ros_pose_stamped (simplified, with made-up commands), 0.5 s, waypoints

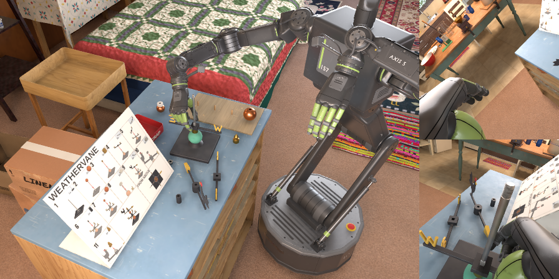R 511 -279 120, -24 35 -91, 81 59 1, 29, tips 15 16 124, 15 77 125, 6 43 74, -10 40 66, -22 39 60. L 383 179 390, 0 0 -100, -95 -31 0, 96, tips 15 12 123, 21 -106 124, 4 -106 125, -13 -107 122, -28 -104 102. Base. Camera 1077 639 1059, -42 -59 -69, -81 58 -1
right_pose: {position: {x: 0.5109, y: -0.2785, z: 0.1196}, orientation: {x: -0.443, y: -0.870, z: -0.103, w: 0.188}}
right_gripper: {position: 0.0290}
right_thumb: {thumb_x: 0.0153, thumb_y: 0.0161, thumb_z: 0.1241}
right_index: {index_x: 0.0152, index_y: 0.0768, index_z: 0.1252}
right_middle: {middle_x: 0.0061, middle_y: 0.0434, middle_z: 0.0739}
right_ring: {ring_x: -0.0097, ring_y: 0.0401, ring_z: 0.0659}
right_little: {little_x: -0.0216, little_y: 0.0393, little_z: 0.0596}
left_pose: {position: {x: 0.3830, y: 0.1786, z: 0.3895}, orientation: {x: 0.810, y: -0.586, z: 0.000, w: 0.000}}
left_gripper: {position: 0.0960}
left_thumb: {thumb_x: 0.0150, thumb_y: 0.0120, thumb_z: 0.1231}
left_index: {index_x: 0.0211, index_y: -0.1056, index_z: 0.1242}
left_middle: {middle_x: 0.0040, middle_y: -0.1062, middle_z: 0.1253}
left_ring: {ring_x: -0.0126, ring_y: -0.1069, ring_z: 0.1215}
left_little: {little_x: -0.0281, little_y: -0.1044, little_z: 0.1022}
base: {forward: 0.0000, left: 0.0000, turn_left: 0.000}

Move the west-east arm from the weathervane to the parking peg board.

right_pose: {position: {x: 0.5085, y: -0.2754, z: 0.1087}, orientation: {x: -0.443, y: -0.871, z: -0.106, w: 0.184}}
right_gripper: {position: 0.0200}
right_thumb: {thumb_x: 0.0154, thumb_y: 0.0221, thumb_z: 0.1241}
right_index: {index_x: 0.0153, index_y: 0.0702, index_z: 0.1252}
right_middle: {middle_x: 0.0066, middle_y: 0.0432, middle_z: 0.0740}
right_ring: {ring_x: -0.0097, ring_y: 0.0403, ring_z: 0.0654}
right_little: {little_x: -0.0214, little_y: 0.0393, little_z: 0.0589}
left_pose: {position: {x: 0.3829, y: 0.1786, z: 0.3896}, orientation: {x: 0.810, y: -0.586, z: 0.000, w: 0.000}}
base: {forward: 0.0002, left: -0.0001, turn_left: 0.000}
